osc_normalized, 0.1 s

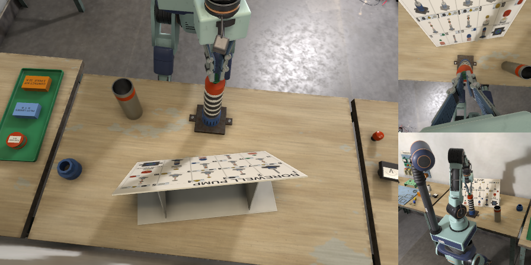R 410 102 265, 6 2 -100, 31 -95 0, 11. Base. Camera 799 93 784, -40 -3 -92, -10 99 1

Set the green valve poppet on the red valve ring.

[0.000, 0.000, -0.019, 0.000, 0.000, 0.000, 0.88, 0.000, 0.000, 0.000]
